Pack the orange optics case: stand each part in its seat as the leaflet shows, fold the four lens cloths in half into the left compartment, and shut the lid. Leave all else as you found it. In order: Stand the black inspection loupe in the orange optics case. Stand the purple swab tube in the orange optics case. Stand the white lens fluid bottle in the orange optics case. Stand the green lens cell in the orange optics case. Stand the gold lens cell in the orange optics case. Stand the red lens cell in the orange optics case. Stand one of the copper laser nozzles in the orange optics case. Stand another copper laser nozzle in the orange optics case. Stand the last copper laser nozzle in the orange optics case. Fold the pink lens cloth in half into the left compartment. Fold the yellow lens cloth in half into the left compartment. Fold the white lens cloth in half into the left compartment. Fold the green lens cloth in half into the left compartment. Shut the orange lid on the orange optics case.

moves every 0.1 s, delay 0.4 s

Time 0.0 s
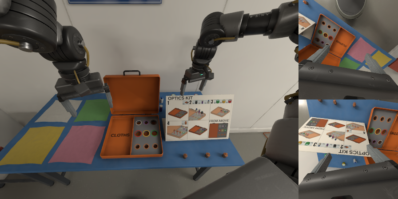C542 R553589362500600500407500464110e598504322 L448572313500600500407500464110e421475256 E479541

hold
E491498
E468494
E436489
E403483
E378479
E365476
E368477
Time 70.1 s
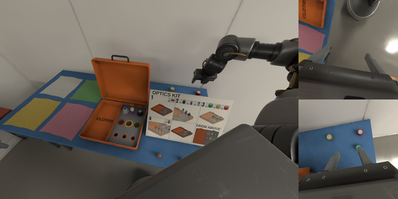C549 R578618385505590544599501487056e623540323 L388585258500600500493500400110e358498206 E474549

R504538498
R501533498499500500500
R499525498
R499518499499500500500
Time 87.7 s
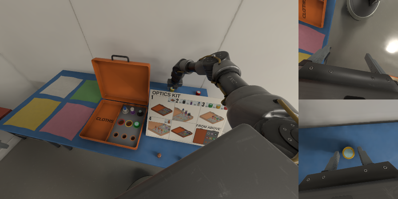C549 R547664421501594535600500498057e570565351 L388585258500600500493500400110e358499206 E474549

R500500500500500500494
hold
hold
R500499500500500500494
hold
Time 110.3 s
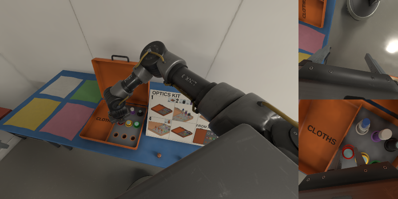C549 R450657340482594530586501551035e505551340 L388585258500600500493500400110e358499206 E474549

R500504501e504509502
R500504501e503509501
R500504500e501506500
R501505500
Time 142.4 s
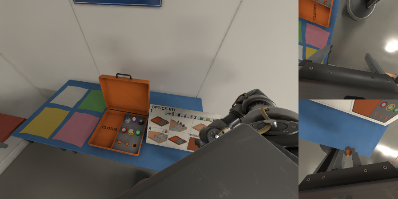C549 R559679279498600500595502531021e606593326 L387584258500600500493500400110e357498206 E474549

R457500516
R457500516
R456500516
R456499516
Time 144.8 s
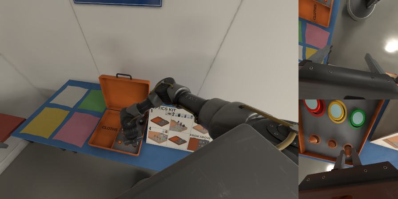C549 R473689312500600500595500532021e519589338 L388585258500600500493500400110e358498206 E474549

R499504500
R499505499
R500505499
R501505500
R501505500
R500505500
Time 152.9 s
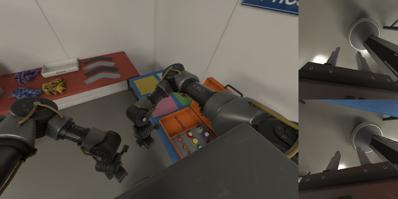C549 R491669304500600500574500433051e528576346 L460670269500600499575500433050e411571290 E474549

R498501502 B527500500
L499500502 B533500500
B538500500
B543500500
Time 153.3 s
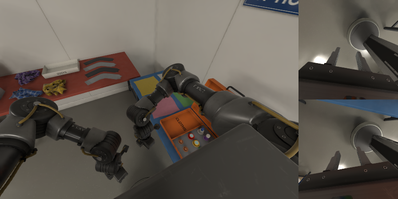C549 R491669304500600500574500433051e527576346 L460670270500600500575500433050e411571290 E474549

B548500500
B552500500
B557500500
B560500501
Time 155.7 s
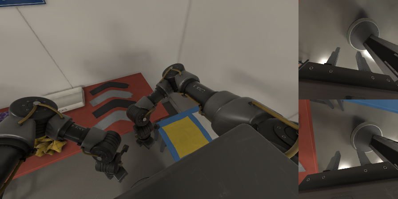C549 R491669304500600500574500433051e529576343 L460670269500600499575500433050e412570287 E474549

B524500500
B519500500
B512500500
B506500500
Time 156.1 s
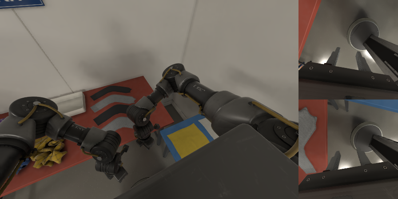C549 R491669304500600499574500433051e529576344 L460670269500600499575500433050e412570288 E474549

B502500499
B501500495
B501500489
B503500483
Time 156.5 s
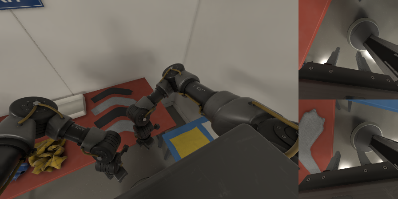C549 R491669304500600499574499433051e528576345 L460670269500600499575500433050e411570289 E474549

B504500477
B505500472
R501500500 L501500500 B506500467
B508500463
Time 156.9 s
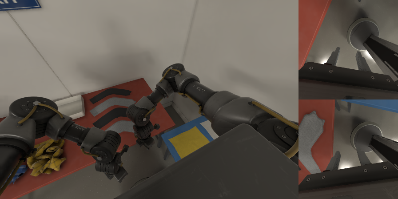C549 R491669304500600500574500433051e527576347 L460670270500600500575500433050e410571290 E474549

B509500458
B509500453
L500500501 B510500448
R501500500 B511499444
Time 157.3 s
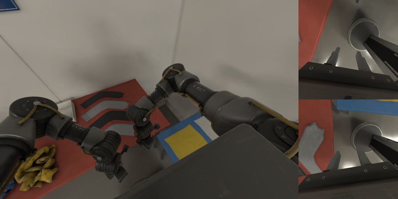C549 R491669304500600500574500433051e526576346 L460670270500600499575500433050e410570288 E474549

B511499440
B512499437
B513499433
B514499430
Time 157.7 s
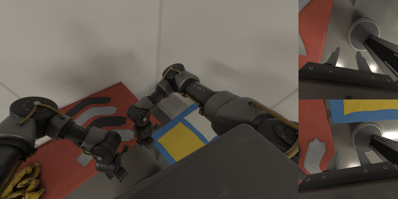C549 R491669304500600500574500433051e525576346 L460670270500600499575500433050e410571288 E474549

B514499428
L501500500 B515499424
B515499424
R501500500 B516499420
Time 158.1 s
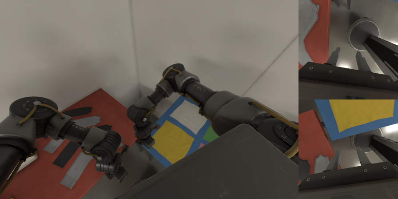C549 R491669304500600500574500433051e525576346 L460670270500600499575500433050e409570287 E474549

B516499419
B516498417
B516498416
B516498417
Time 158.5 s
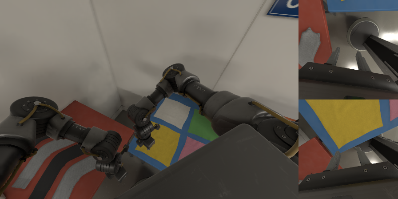C549 R491669304500600500574500433051e524576346 L460670270500600499575500433050e409571287 E474549

B516498417
B516498417
B516498418
B516498418
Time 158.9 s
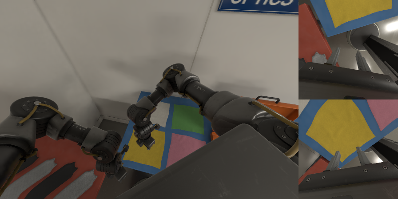C549 R491669304500600500574500433051e524576346 L460670270500600499575500433050e409571286 E474549

B516498419
B515498422
B515498423
B514498426
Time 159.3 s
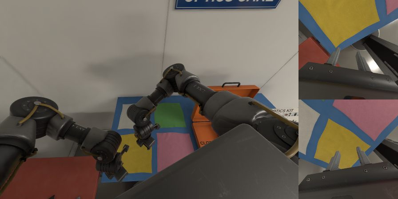C549 R491669304500600500574500433051e524576346 L460670270500600499575500433050e409571286 E474549

B514498426
B514498429
B513498434
B512498437
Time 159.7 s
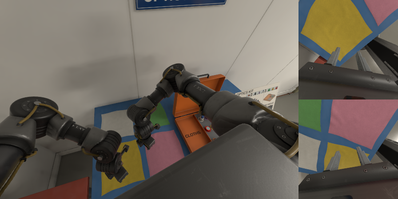C549 R491669304500600500574500433051e524576346 L460670270500600499575500433050e409571287 E474549

B511499441
B511499444
B510499447
B509499451
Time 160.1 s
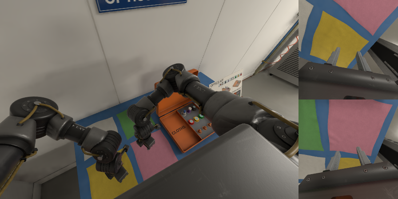C549 R491669304500600500574500433051e525576346 L460670270500600499575500433050e409570287 E474549

B508499456
B507499460
R499499499 B506499466
L499500499 B505499470
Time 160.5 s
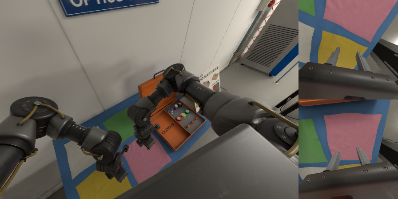C549 R491669304500600500574500433051e526576346 L460670270500600499575500433050e410571288 E474549

B504499476
B503499481
B502499486
B501499492
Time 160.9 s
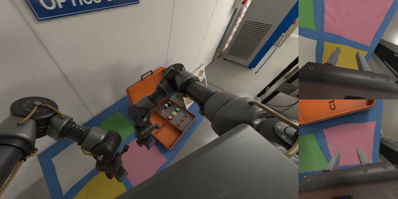C549 R491669304500600500574500433051e526576346 L460670270500600499575500433050e410571289 E474549

hold
R499500499
hold
hold
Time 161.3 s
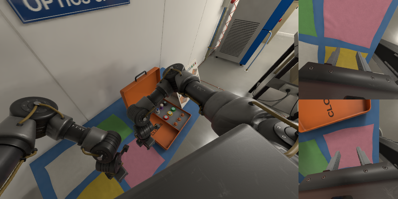C549 R491669304500600500574500433051e527576346 L460670270500600499575500433050e410571290 E474549

hold
B500500500 E504501
E524508
E553517
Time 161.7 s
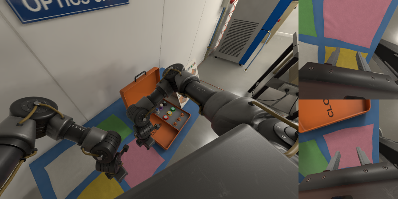C549 R491669304500600500574500433051e528576346 L460670270500600499575500433050e411571290 E474549

E580526
E589530
E577526
hold
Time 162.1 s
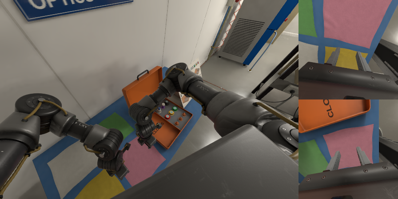C550 R495669304500600500571500429051e534576344 L462669272500600499571500430050e414570295 E477550

hold
hold
hold
hold
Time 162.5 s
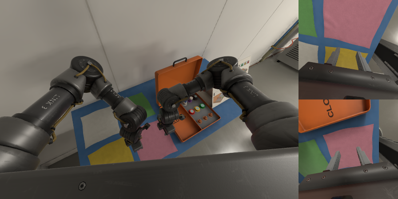C557 R522666303500600500542500409051e572573327 L480667283499600500542500409050e443567321 E497556

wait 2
R501506500 L501506500
R503513501 L503513501
R505521501 L504521502
R506527502500501500500 L505526503500501500500e494527493
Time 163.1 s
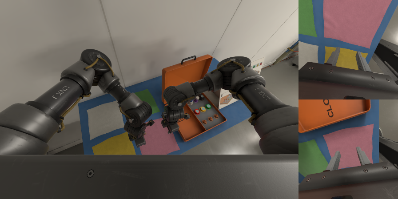C557 R525666302500600500538500407051e577573324 L483666284499600500538500408050e447567324 E500557

R507530502 L505529503e490533491
R506530501 L505530502501501499500
R506529501 L505528502501501499500
R505526501501501500500 L505525502
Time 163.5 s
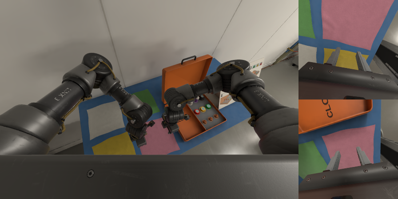C557 R526671302500600500538500407051e578577322 L484672285500600500538500408050e447572323 E500557

R504523501 L504522501e495521491
R502520500 L502519501e491522490
R501516500 L500516500e492518491
R500513500 L499514500
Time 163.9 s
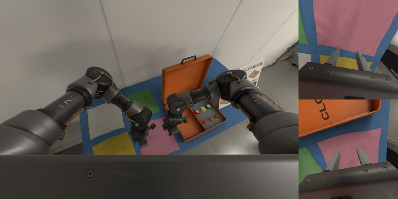C558 R529684303500600499537499407051e581585318 L486684286500600500537500407050e445583319 E500557

R500510500 L500511500
R500508499 L501508500
R500504500
hold
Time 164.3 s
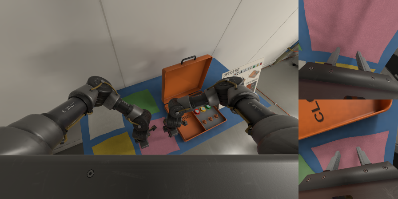C558 R530693303500600500536500407051e581591315 L487693286500600500536500407050e442592315 E500557

hold
hold
hold
hold
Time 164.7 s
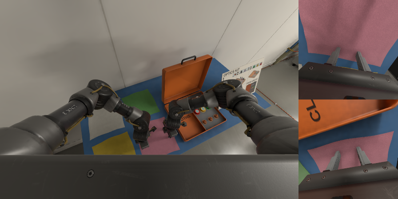C557 R530696303500600500536500407051e581593314 L487696286500600500537500407050e442594314 E500557

R500501500 L500501500
R500502500 L500502500
R500503499 L499502499
R500503499 L500502499
R500503500 L500502500
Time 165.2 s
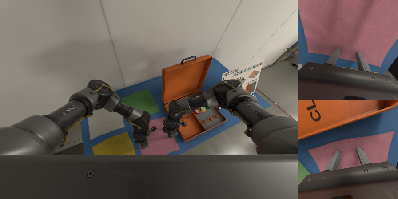C557 R530696303500600500536500407051e581593314 L487696286500600500537500407050e442594314 E500557

R500503500 L500503500
hold
hold
hold
